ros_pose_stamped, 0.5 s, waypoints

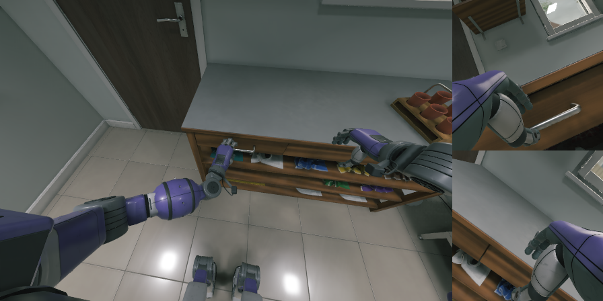R 464 -307 903, 20 2 -98, 98 8 21, 60, tips 15 9 124, 21 85 125, 4 85 125, -13 85 122. L 536 29 740, 72 -26 -64, -67 0 -74, 34, tips 15 -22 125, 21 -71 125, 4 -72 125, -13 -72 122. Base. Head 8 56. Camera 158 10 1298, 55 8 -83, 14 -99 0
right_pose: {position: {x: 0.4639, y: -0.3074, z: 0.9032}, orientation: {x: 0.675, y: 0.731, z: 0.077, w: 0.069}}
right_gripper: {position: 0.0603}
right_thumb: {thumb_x: 0.0150, thumb_y: 0.0093, thumb_z: 0.1243}
right_index: {index_x: 0.0211, index_y: 0.0846, index_z: 0.1251}
right_middle: {middle_x: 0.0035, middle_y: 0.0848, middle_z: 0.1253}
right_ring: {ring_x: -0.0129, ring_y: 0.0852, ring_z: 0.1218}
left_pose: {position: {x: 0.5361, y: 0.0288, z: 0.7398}, orientation: {x: -0.603, y: 0.677, z: -0.371, w: 0.201}}
left_gripper: {position: 0.0343}
left_thumb: {thumb_x: 0.0146, thumb_y: -0.0224, thumb_z: 0.1245}
left_index: {index_x: 0.0209, index_y: -0.0711, index_z: 0.1255}
left_middle: {middle_x: 0.0040, middle_y: -0.0721, middle_z: 0.1250}
left_ring: {ring_x: -0.0128, ring_y: -0.0718, ring_z: 0.1215}
base: {forward: 0.0000, left: 0.0000, turn_left: 0.000}
head: {pan: 0.140, tilt: 0.978}

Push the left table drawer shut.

right_pose: {position: {x: 0.4643, y: -0.3075, z: 0.9034}, orientation: {x: 0.675, y: 0.731, z: 0.075, w: 0.068}}
right_gripper: {position: 0.0605}
right_thumb: {thumb_x: 0.0146, thumb_y: 0.0090, thumb_z: 0.1243}
right_index: {index_x: 0.0210, index_y: 0.0848, index_z: 0.1251}
right_middle: {middle_x: 0.0036, middle_y: 0.0850, middle_z: 0.1254}
right_ring: {ring_x: -0.0129, ring_y: 0.0854, ring_z: 0.1218}
left_pose: {position: {x: 0.4955, y: 0.0357, z: 0.7805}, orientation: {x: -0.603, y: 0.676, z: -0.371, w: 0.202}}
left_gripper: {position: 0.0437}
left_thumb: {thumb_x: 0.0145, thumb_y: -0.0173, thumb_z: 0.1245}
left_index: {index_x: 0.0209, index_y: -0.0761, index_z: 0.1255}
left_middle: {middle_x: 0.0040, middle_y: -0.0762, middle_z: 0.1251}
left_ring: {ring_x: -0.0128, ring_y: -0.0761, ring_z: 0.1216}
base: {forward: -0.0001, left: 0.0002, turn_left: 0.000}
head: {pan: 0.139, tilt: 0.976}
